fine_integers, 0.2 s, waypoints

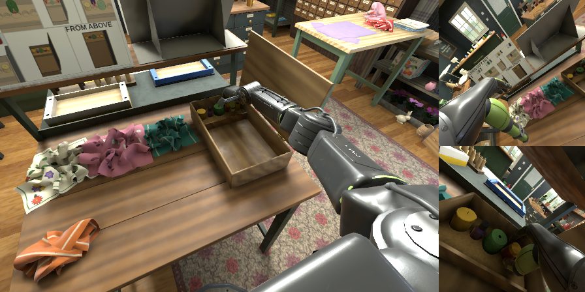R 739 -371 56, 26 -6 -96, 96 -1 27, 25, tips 15 26 124, 24 65 125, 6 67 125, -10 42 56, -22 42 51. L 553 64 557, 0 0 -100, -100 0 0, 96, tips 15 12 123, 21 -106 124, 4 -106 125, -13 -107 122, -28 -104 102. Base. Head -25 48. Camera 97 -21 607, 60 -29 -74, -42 -91 1
73872,-37093,5603,20744,20326,2197,2488,1474,2646,12385,2376,6549,12540,625,6719,12481,-972,4193,5607,-2200,4158,5076,55290,6409,55741,-22236,22182,-14,9600,1507,1197,12309,2110,-10566,12424,397,-10620,12530,-1254,-10689,12155,-2815,-10438,10222,0,0,0,-4359,8390

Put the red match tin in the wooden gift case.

73854,-37034,5671,20746,20329,2240,3477,1471,2043,12423,2377,7245,12552,624,7311,12497,-963,4145,5711,-2151,4117,5161,55312,6447,55738,-22226,22173,-13,9600,1507,1197,12309,2110,-10566,12423,397,-10620,12530,-1254,-10689,12154,-2815,-10438,10222,-6,1,1,-4331,8383
